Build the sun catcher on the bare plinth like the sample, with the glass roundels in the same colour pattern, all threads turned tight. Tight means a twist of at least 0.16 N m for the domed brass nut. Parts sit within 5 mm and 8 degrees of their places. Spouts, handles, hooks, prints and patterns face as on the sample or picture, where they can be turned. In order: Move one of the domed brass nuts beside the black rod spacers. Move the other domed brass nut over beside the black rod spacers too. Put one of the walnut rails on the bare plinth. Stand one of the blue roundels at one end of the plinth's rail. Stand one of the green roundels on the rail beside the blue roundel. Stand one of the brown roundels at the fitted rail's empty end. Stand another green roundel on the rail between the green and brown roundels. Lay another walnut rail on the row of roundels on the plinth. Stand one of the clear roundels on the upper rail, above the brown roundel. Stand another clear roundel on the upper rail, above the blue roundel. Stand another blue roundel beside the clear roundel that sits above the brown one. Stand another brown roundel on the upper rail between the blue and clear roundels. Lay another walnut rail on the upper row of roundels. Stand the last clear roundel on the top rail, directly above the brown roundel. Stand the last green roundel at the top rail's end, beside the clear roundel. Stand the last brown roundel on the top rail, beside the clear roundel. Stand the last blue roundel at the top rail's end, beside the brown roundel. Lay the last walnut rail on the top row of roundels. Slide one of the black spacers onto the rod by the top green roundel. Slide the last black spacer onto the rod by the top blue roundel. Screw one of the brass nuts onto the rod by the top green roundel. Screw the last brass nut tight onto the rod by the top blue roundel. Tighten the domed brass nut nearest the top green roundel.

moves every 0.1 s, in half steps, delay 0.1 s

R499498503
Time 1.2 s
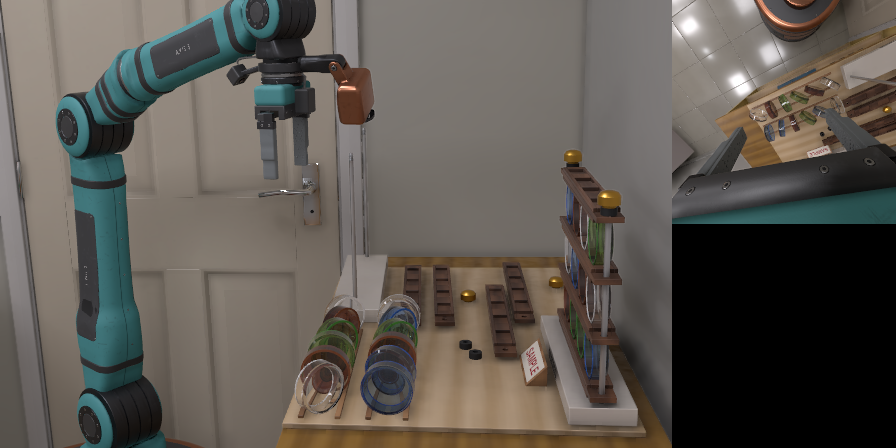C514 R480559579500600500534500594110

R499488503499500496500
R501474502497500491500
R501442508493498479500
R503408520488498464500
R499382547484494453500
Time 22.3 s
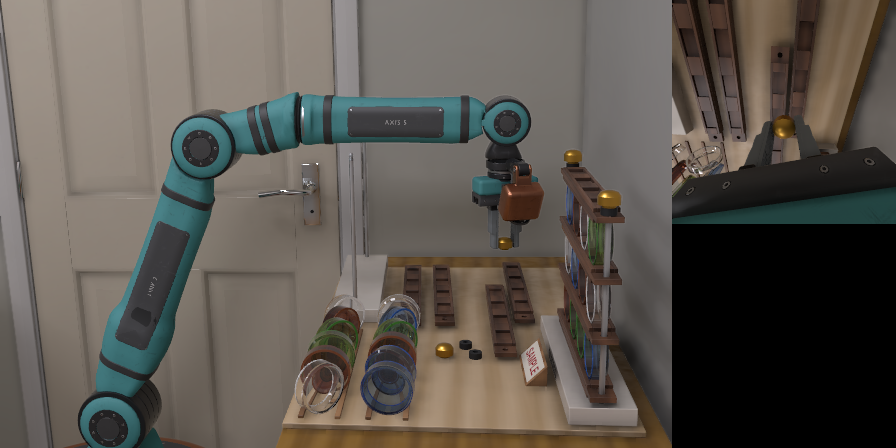C514 R571607641500600500599500515029

R403462357
R418484348
R436508340
R450538338
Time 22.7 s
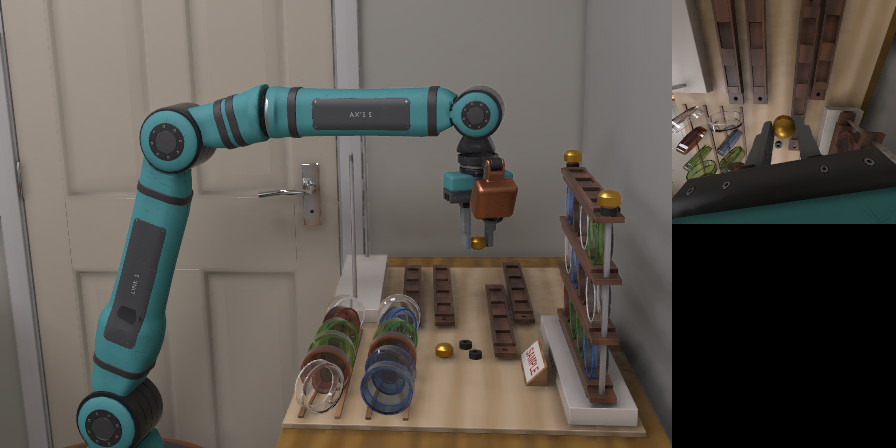C514 R557603617500600500599500515029

R462564342
R463584350
R457598360
R449604375
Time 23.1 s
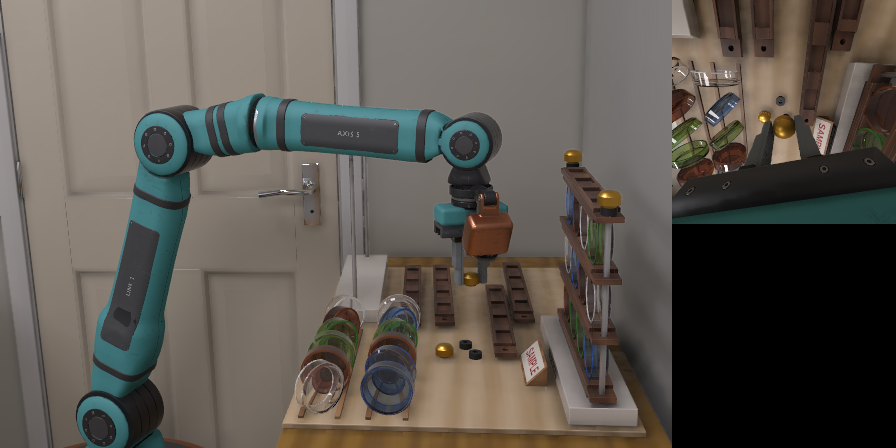C514 R551615592500600500599500515029

R445604388
R453594414
R466576444
R482550473
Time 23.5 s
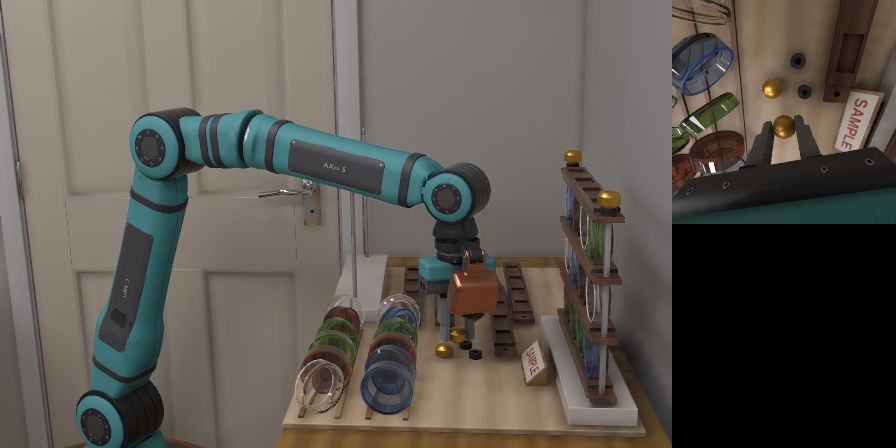C514 R543631576500600500599500515029

R491526491500500500500
hold
hold
hold
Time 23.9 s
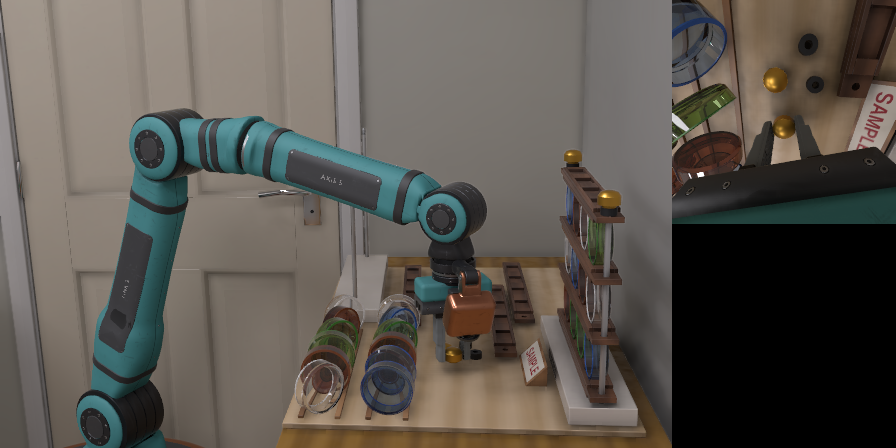C514 R542635575500600500599500515029

hold
hold
R499496504
R501498506
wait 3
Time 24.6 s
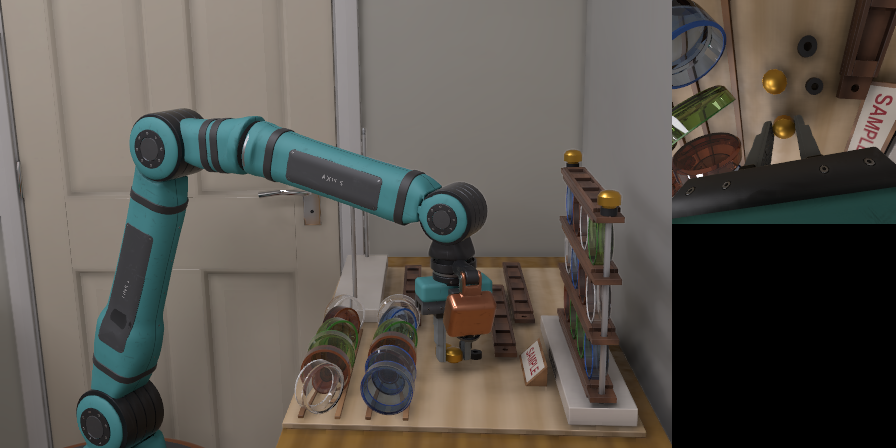C514 R542635575500600500599500515029

hold
R498502502
R498510502
R498516502498500500500
R500518502
R500512502
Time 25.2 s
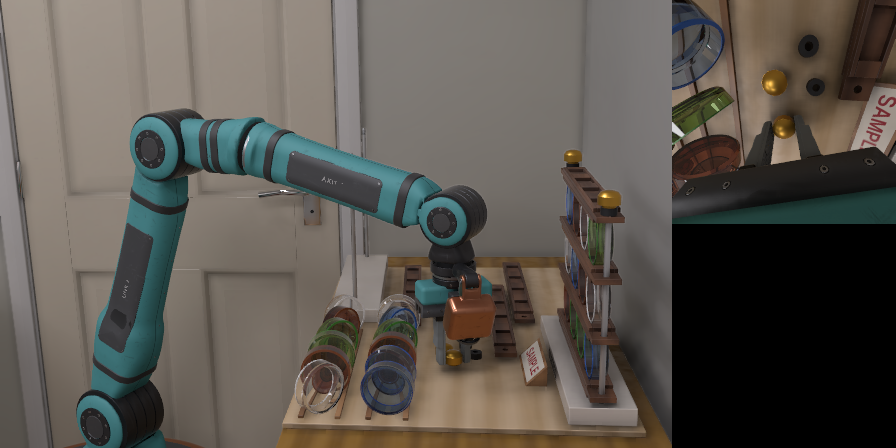C514 R542637575500600500599500515029

hold
hold
hold
R498498502500500500513
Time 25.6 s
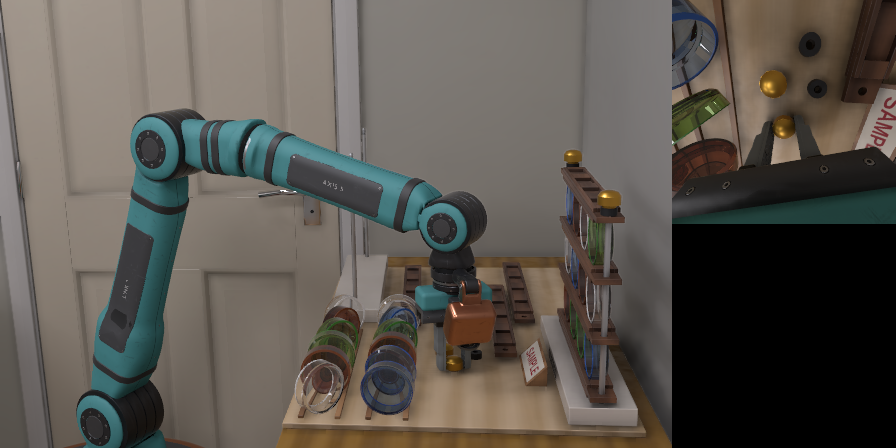C514 R542638575500600499599500515029

hold
hold
hold
R500494502
R500482502
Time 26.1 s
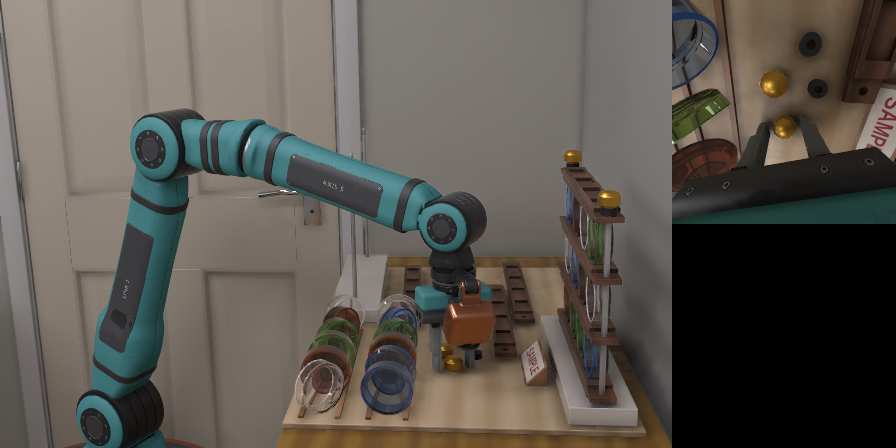C514 R542638575500600500599500515042

R499464506
R497432522500502500500
R495406546500504500500
R494390580500506500500
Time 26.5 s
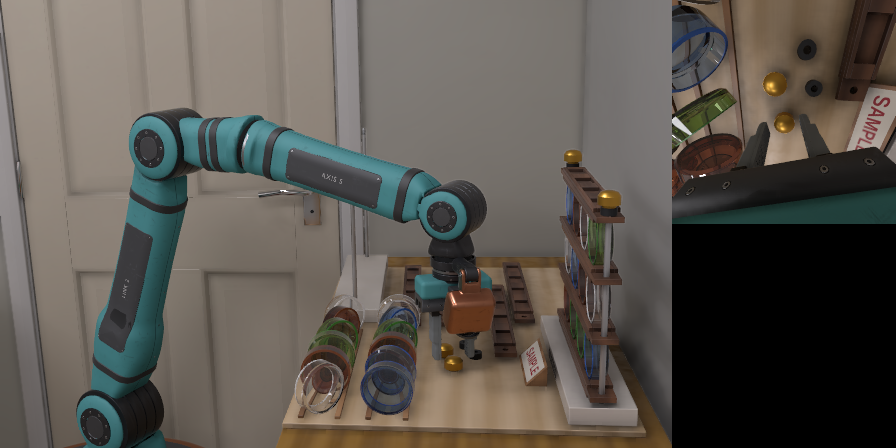C514 R542630578500600500599500514042

R492390610500508500500
R492398634500510500500
R490410646500512500500
R489422654500512500500
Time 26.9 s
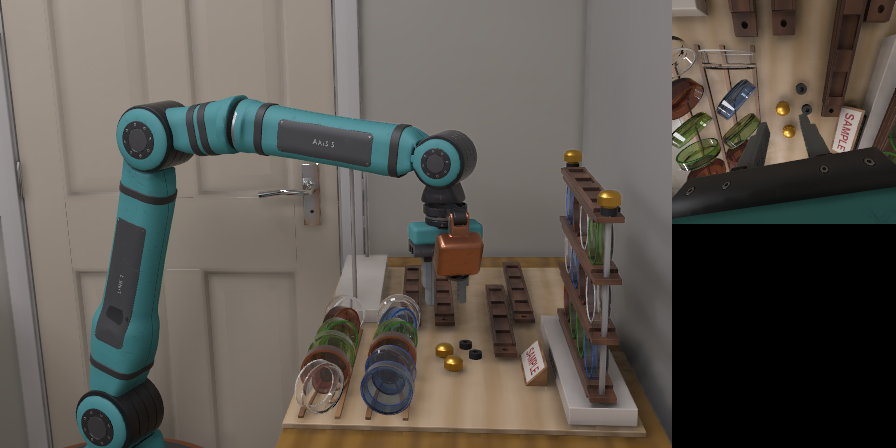C514 R541613597500600499600500509042

R489432658500512500500
R488446664500514500500
R486464667502514500500
R483486669502514500500
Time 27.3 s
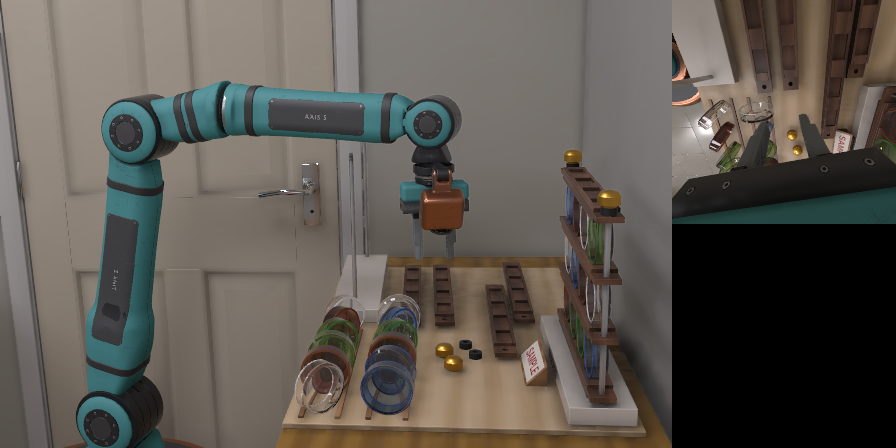C514 R539604623500600499600500502042

R483506670502514500500
R482530666502514500500
R482546660502512500500
R482564643502512500500
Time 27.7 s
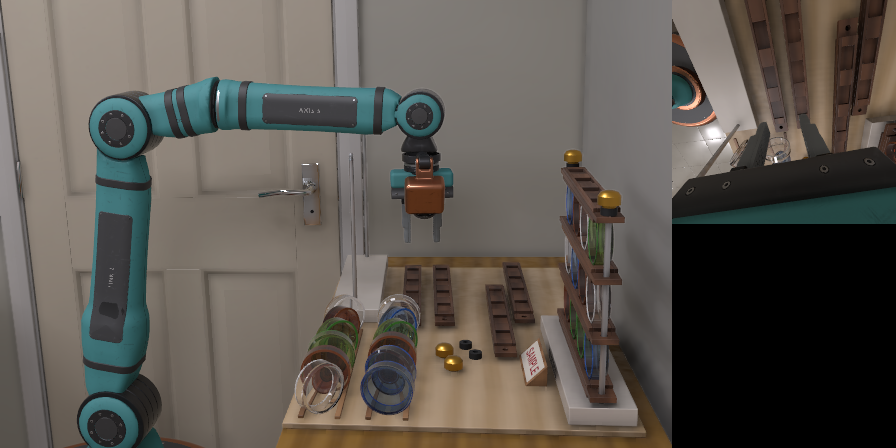C514 R537607650500600499600500494042

R483574621502510500500
R488570583
R492560547
R496536519
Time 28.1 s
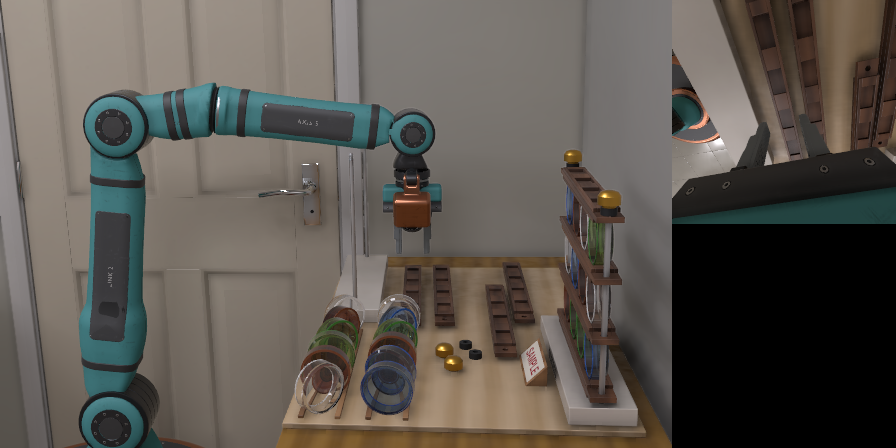C514 R535618666500600499599500490042

hold
R498504500
hold
hold
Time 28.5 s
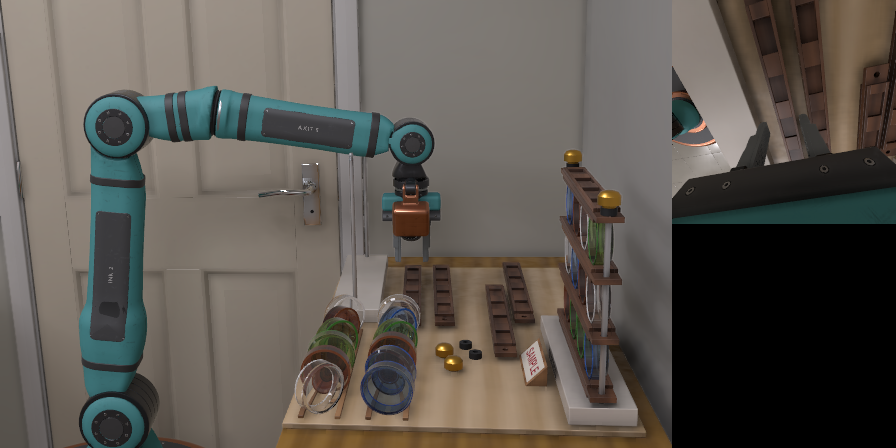C514 R535621667500600500599500490042

hold
R498498500
hold
R498498498
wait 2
R498508498
R496522498
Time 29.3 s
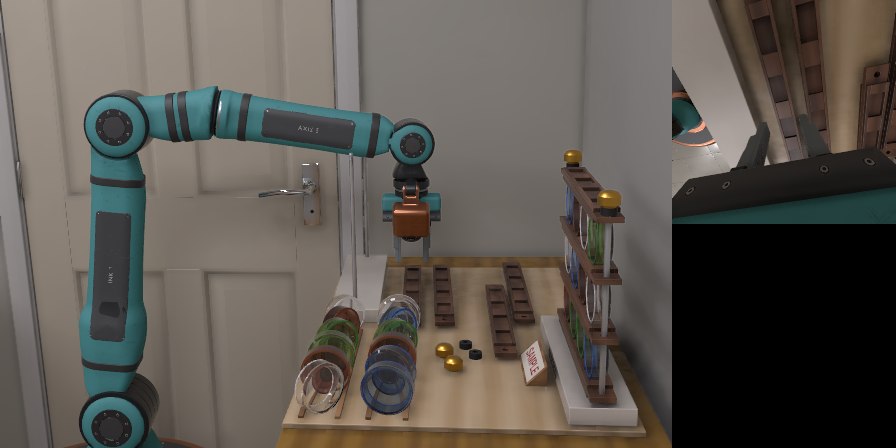C514 R535621667500600500599500490042

R496546498
R498562498
R498568498
R498564498
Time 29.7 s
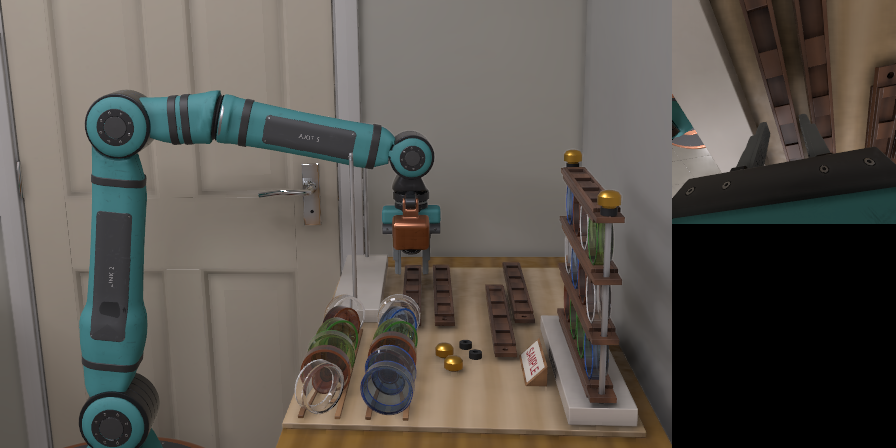C514 R535630667499600500599501490042

R498552500
R496540500
R498524500
hold
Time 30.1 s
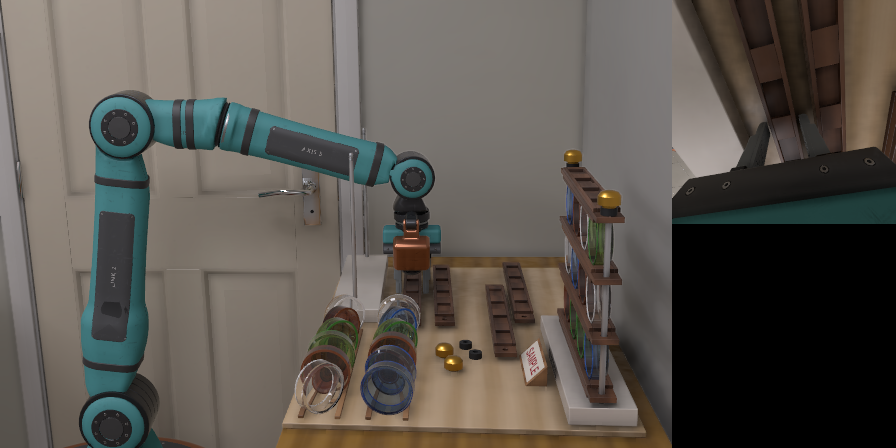C514 R534638667499600500599501490042

hold
hold
R498498498500502498460
R498498498500502498460
R498498498500500500463
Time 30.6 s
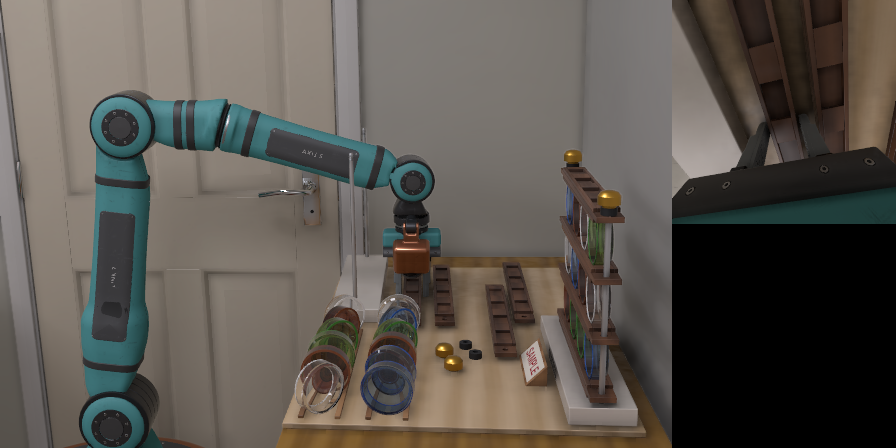C514 R535638667500600500599500489034

R498498500500500500500
R498494500
R498482500
R498462500
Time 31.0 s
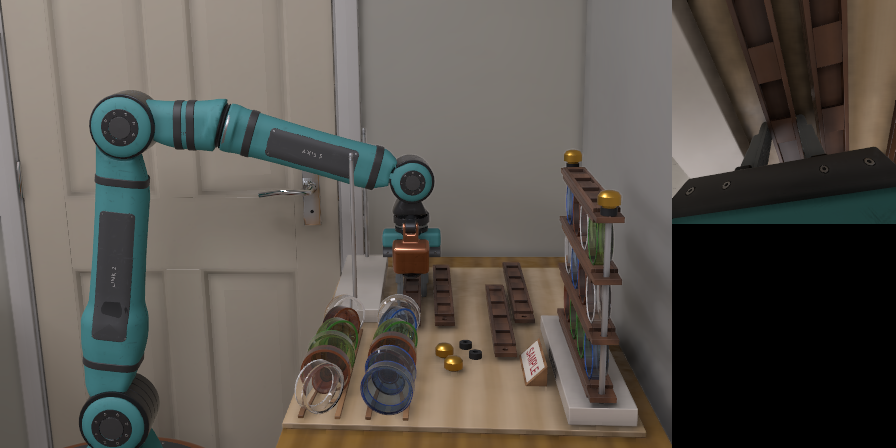C514 R534638667500600500599500489035

R498426500
R498392500
R492360503
R489342507
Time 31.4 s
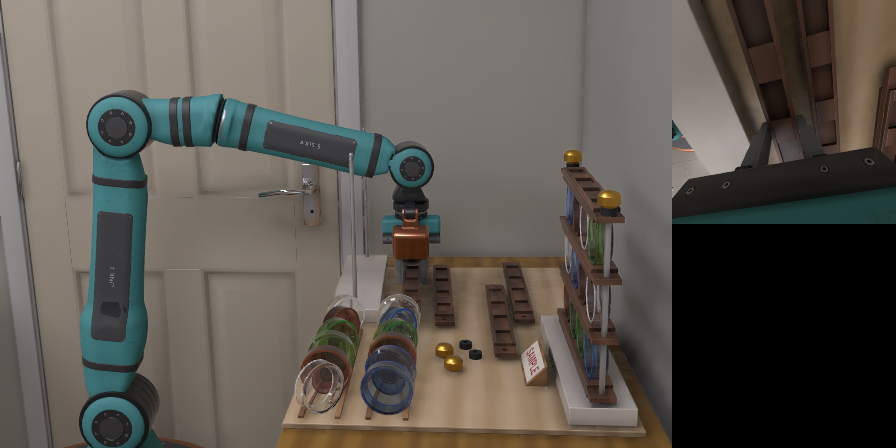C514 R534626667500600500599500489035

R481332514
R478330521
R473330525
R469330528
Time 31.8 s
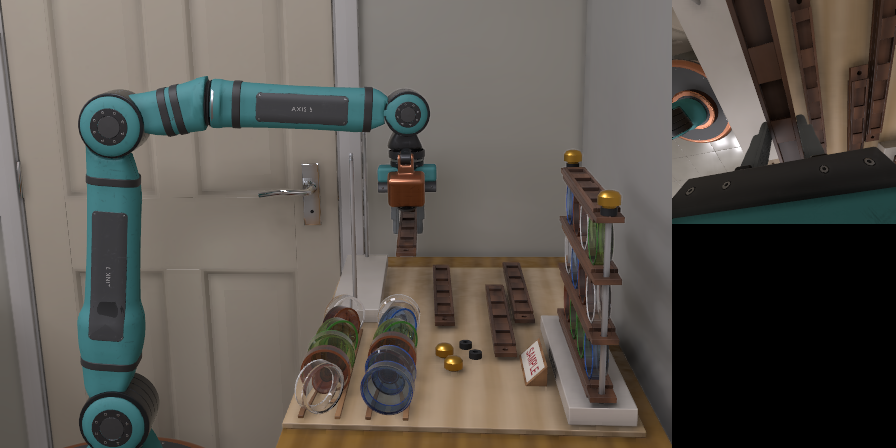C514 R532600669500600499599500489035

R465332528
R457336529
R443344529
R427358528
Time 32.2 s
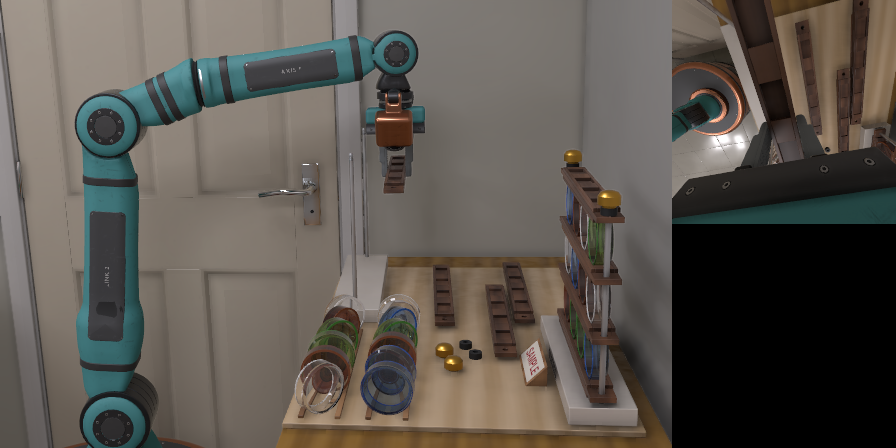C514 R527573674500600499599500489035

R414392522
R411432512
R430476506
R458506501
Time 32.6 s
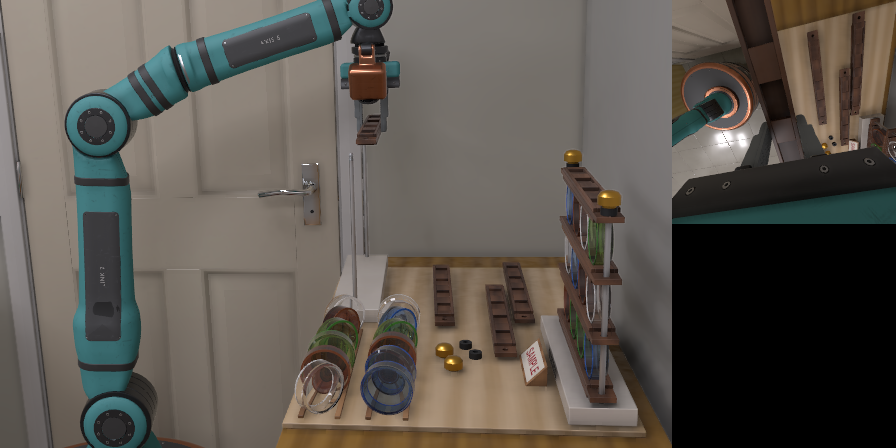C514 R513556677500600500599500489035

R482516500
hold
hold
hold
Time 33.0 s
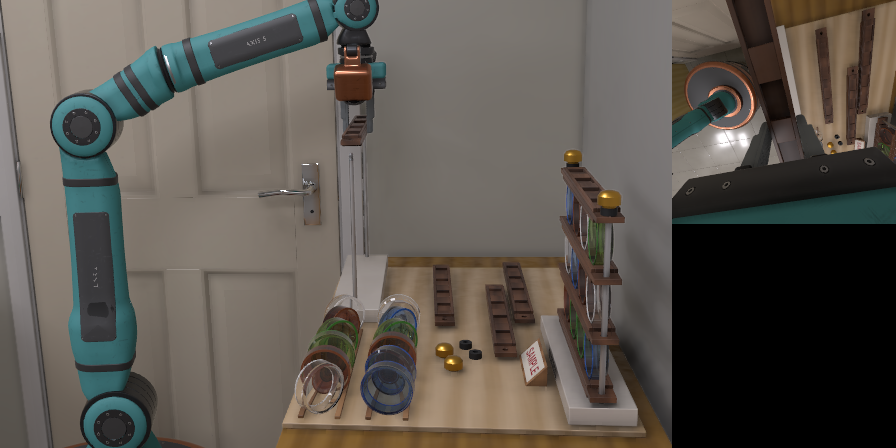C514 R510558677500600500599500489035

hold
hold
R498500500
R498504500502500500500
R498512498
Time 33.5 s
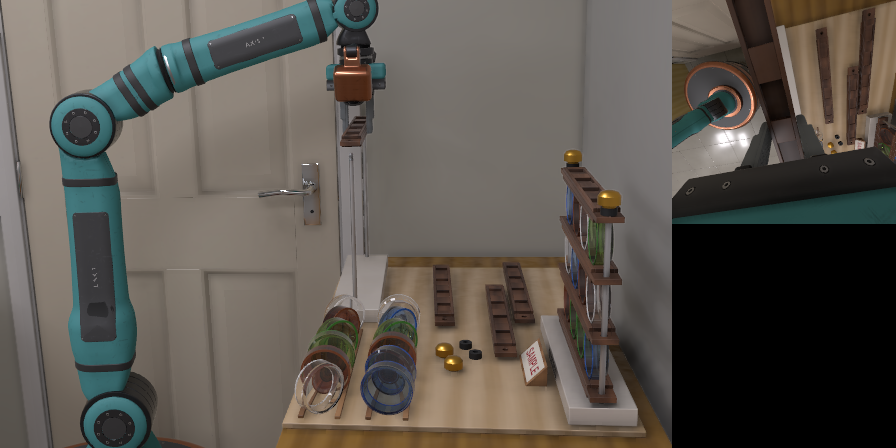C514 R510559678500600500599500489035

R496516498
R496518498
R496516500
R498518500
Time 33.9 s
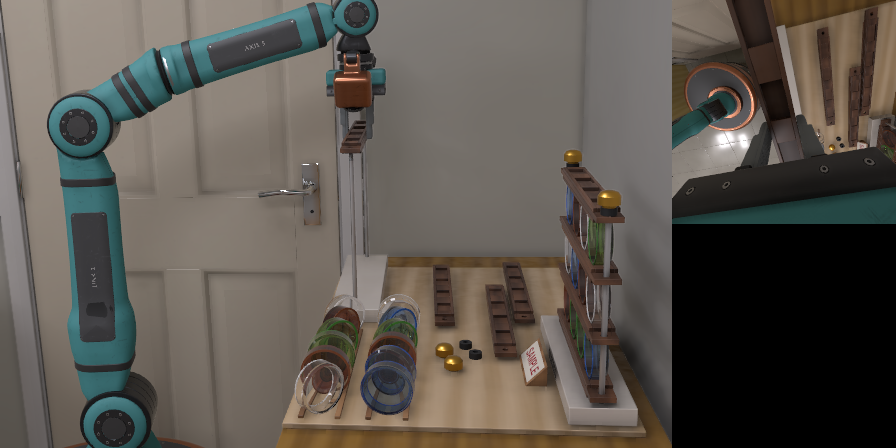C514 R510562677500600501599500489035

R498518500
R498516500
R498512500
R498510498
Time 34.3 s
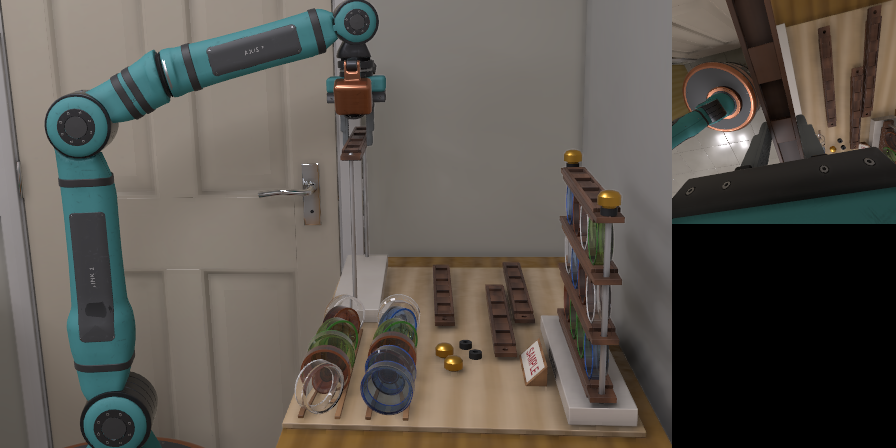C514 R510565678500600501599500489035

R498508498
hold
hold
hold
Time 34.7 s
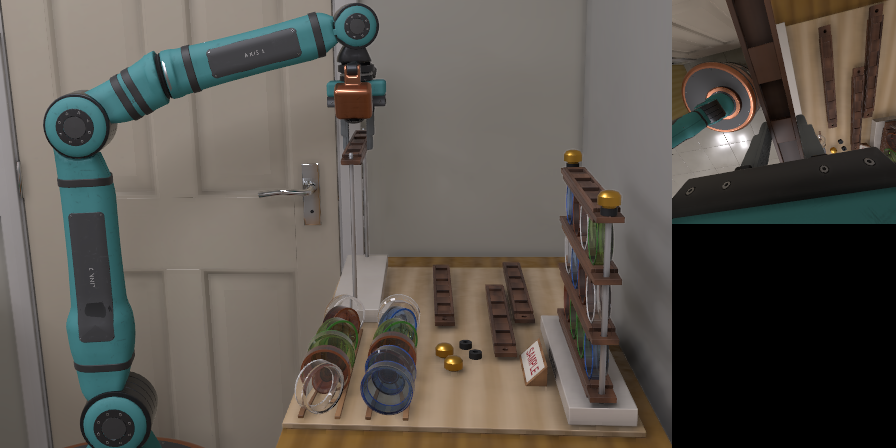C514 R510566677500600501599500489035

R498514500
R498532500
R498554500
R496568500
R496576500
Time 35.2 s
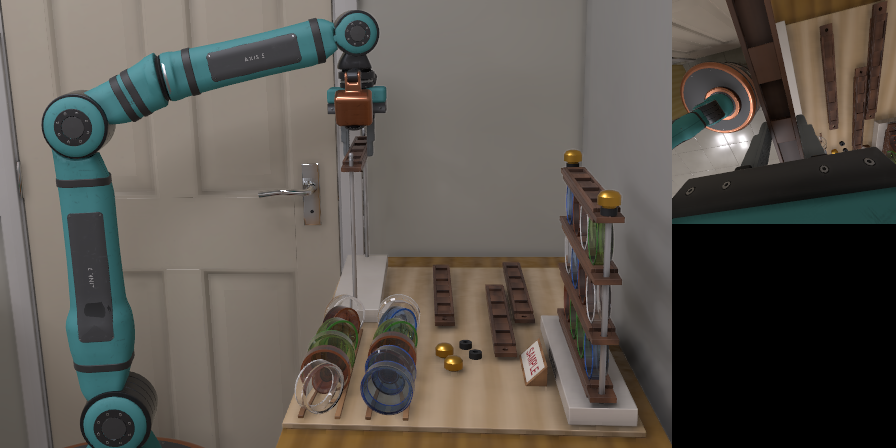C514 R510572677500600501599500489035

R496580498
R498582498
R498582498
R498582500
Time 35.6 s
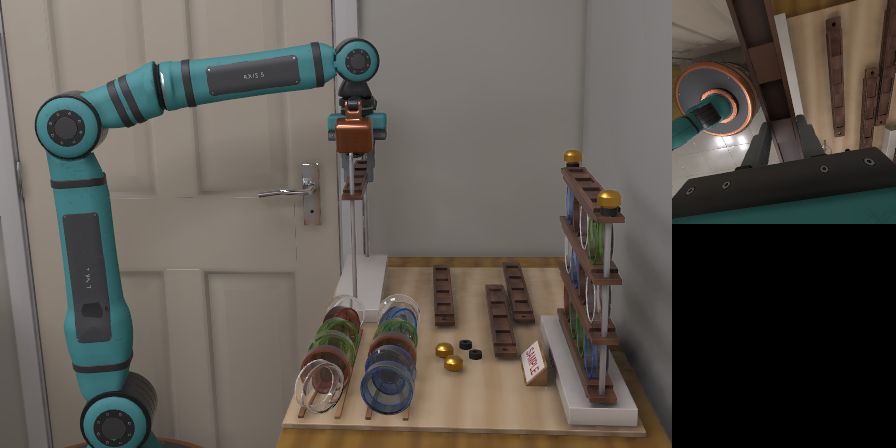C514 R510586677500600501599500489035

R498582500
R498582500
R498582500
R496580500
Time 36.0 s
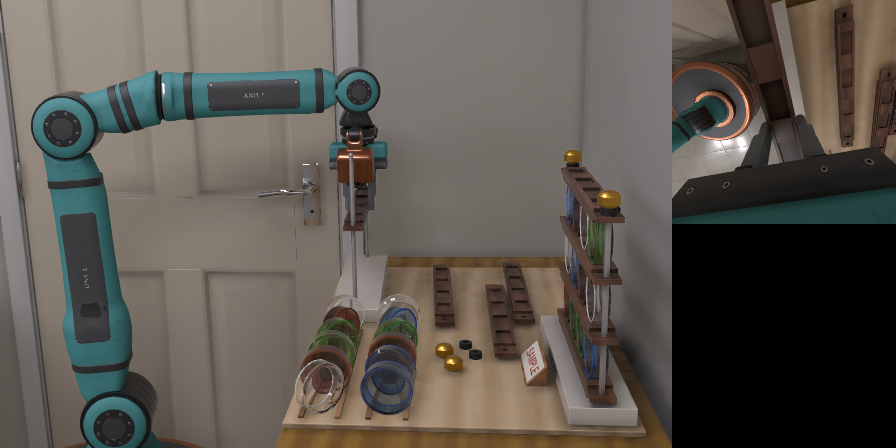C514 R510600677500600501599500489035

R496580500
R496580498
R498582498
R498582498
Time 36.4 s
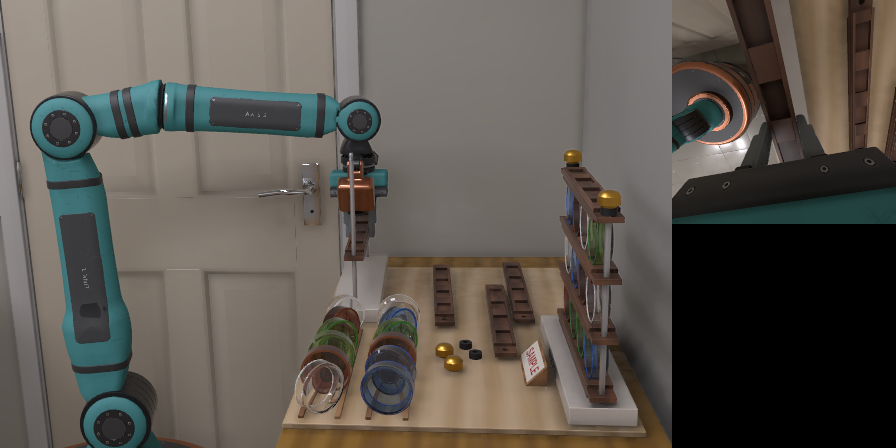C514 R510613677500600501599500489035

R498580500
R498568500
R498554500
R498540500
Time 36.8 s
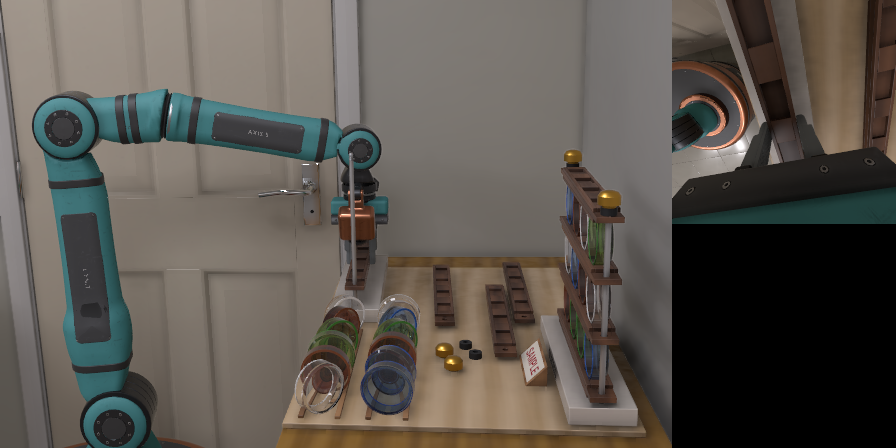C514 R510626677500600501599500489035

R498528500
hold
hold
hold
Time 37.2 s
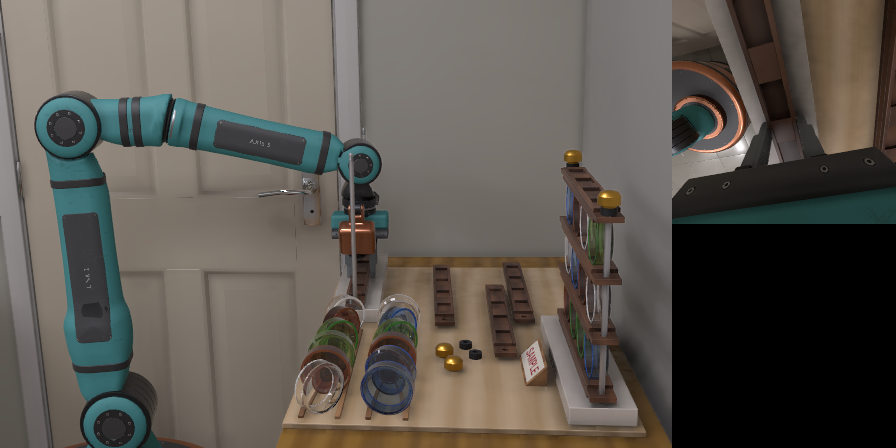C514 R510631677500600500599500489035

hold
R498498500500500500510
R498498500500500500508
hold
hold
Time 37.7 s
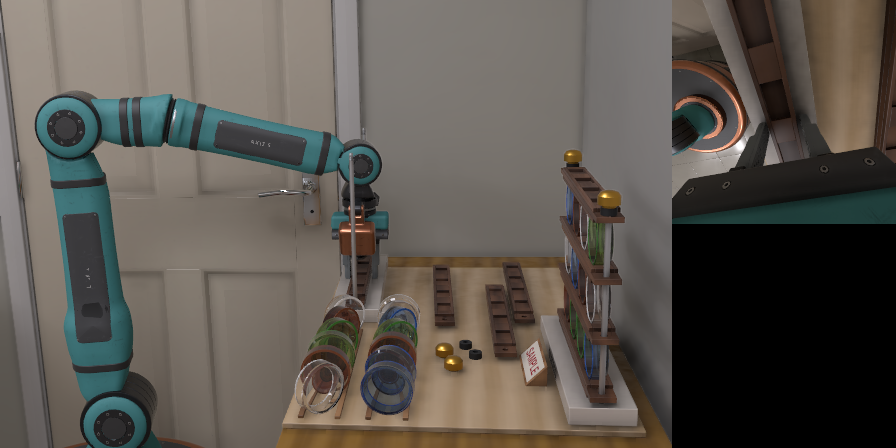C514 R510631677500600500599500489043

R498490498
R498476498
R505450487502496500500
R519424468502488500500
R536406438500478500500
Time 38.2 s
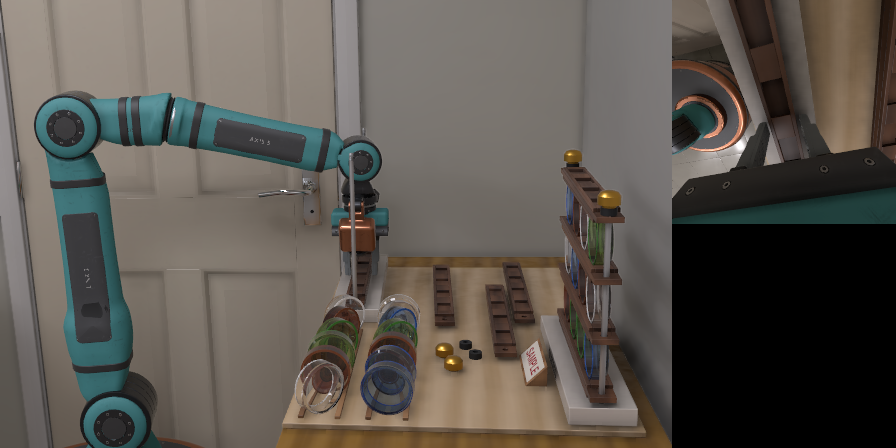C514 R510627677500600501600500490043

R552402407500468500500
R561410382500460500500
R563420365500454500500
R557434353500452500500
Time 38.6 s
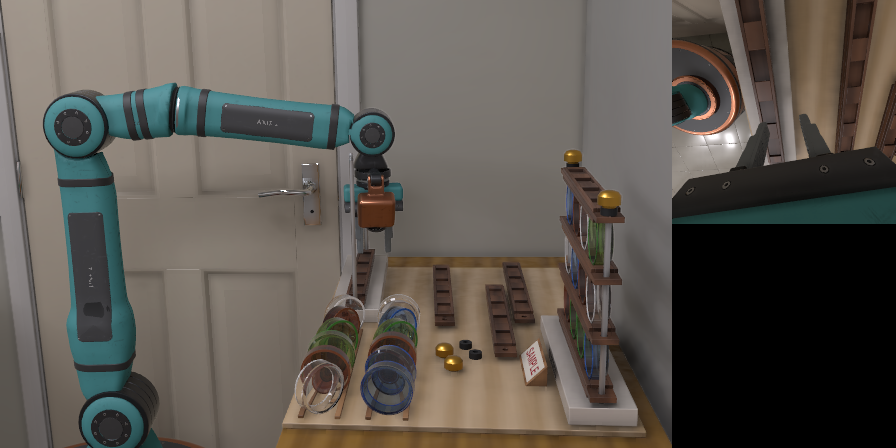C514 R519612662500600501600500508043

R546446344502450498500
R530462337502452498500
R514476332502452501500
R498490330502454501500
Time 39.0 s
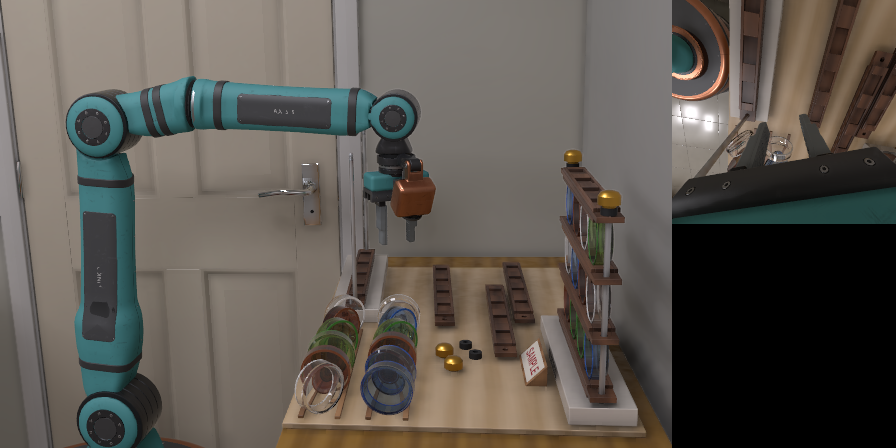C514 R527604637499600503594500535043

R485502330503454503500
R474512329505456503500
R468520330504456505500
R465524331505458503500
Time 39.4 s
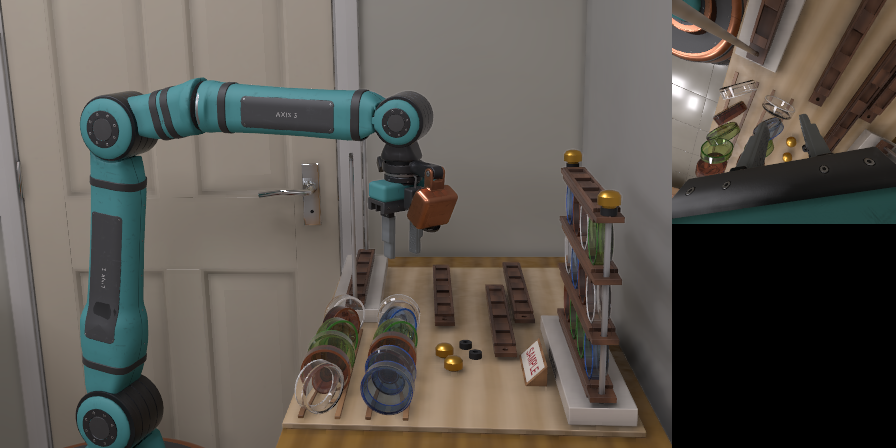C514 R525604610497600505582499557043

R464526331504458505500
R466526332503458505500
R469528332503456506500
R472530338503458506500
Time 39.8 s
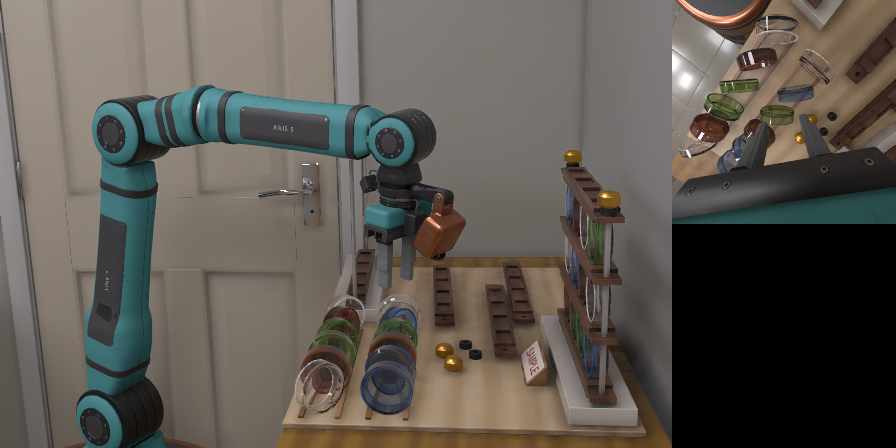C514 R520608582493600507566499575043

R475532347501460504500
R480534374501468504500
R486532412499476503500
R490524450499486503500
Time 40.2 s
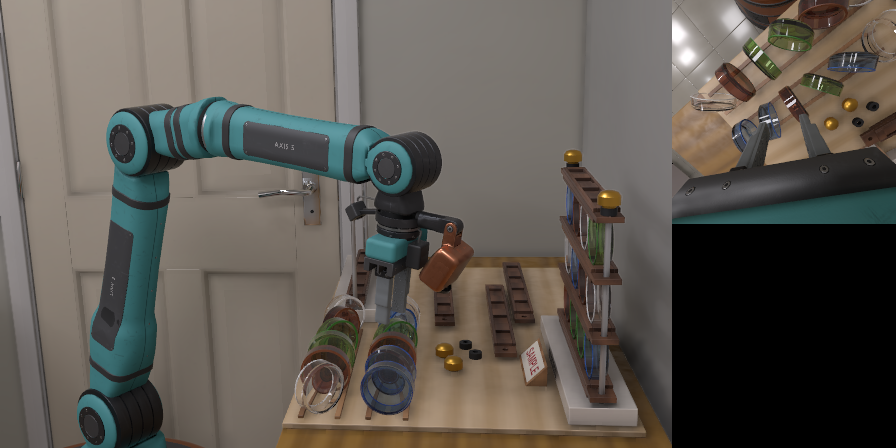C514 R516614558489599507549499587043

R493514479
hold
hold
hold
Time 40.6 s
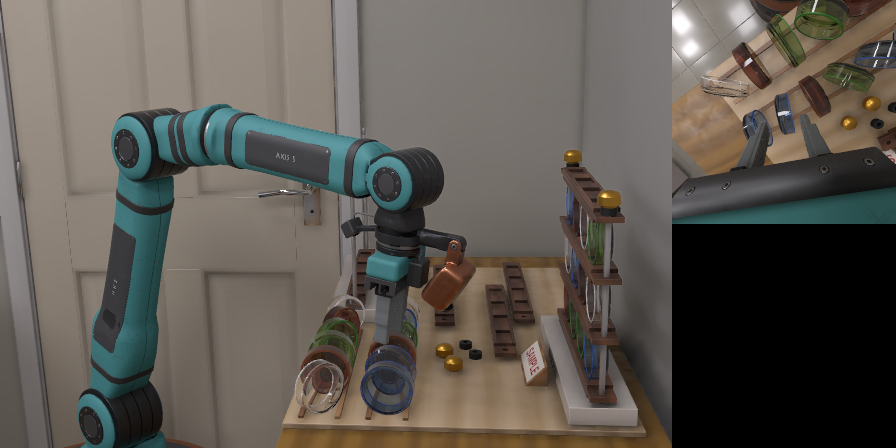C514 R515616554488599506545500589043

hold
hold
hold
R501496506
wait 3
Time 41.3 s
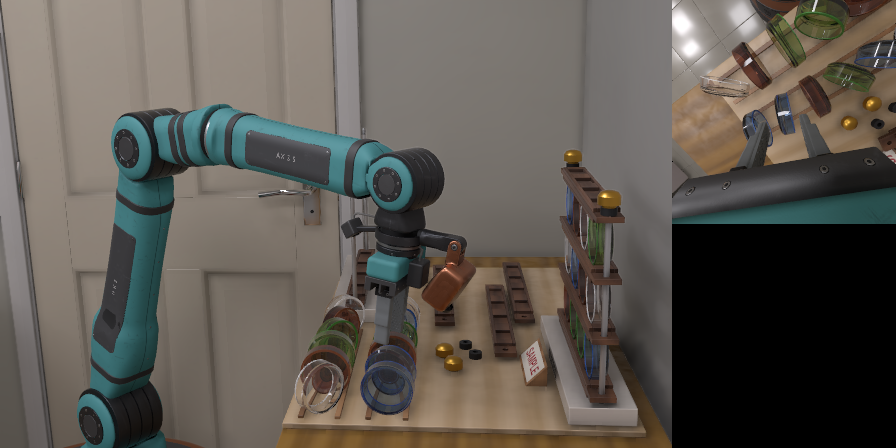C514 R515616554488599506545500589043

hold
R499514503500500500493
R499532503
R499556503
R498570501
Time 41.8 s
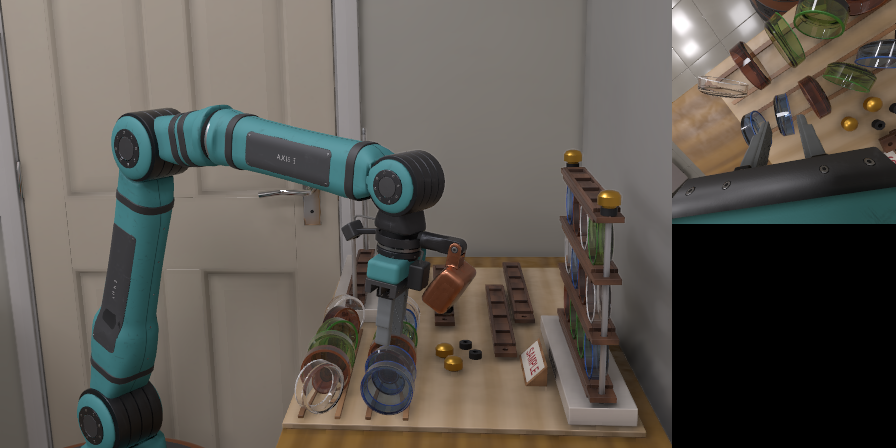C514 R515619554488599506545500589036

R498570501
R498558501
R499536503
hold
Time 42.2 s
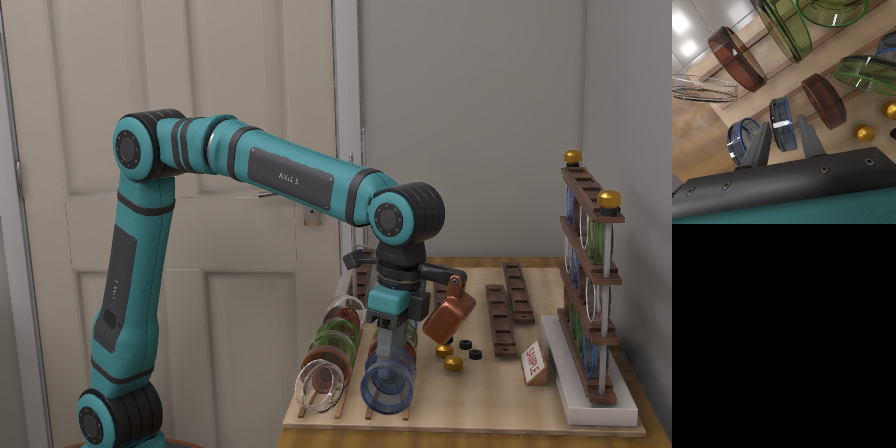C514 R515630554488599506545500589036

hold
hold
hold
R499496503500500500464
hold
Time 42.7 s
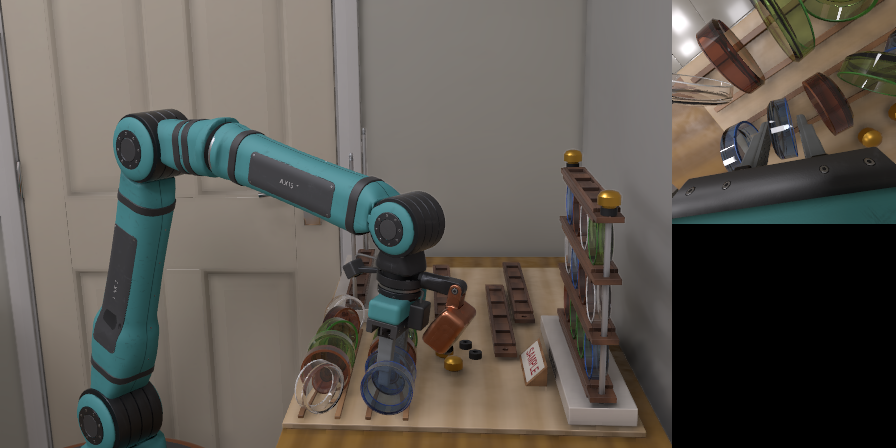C514 R515632554488599506545500589036

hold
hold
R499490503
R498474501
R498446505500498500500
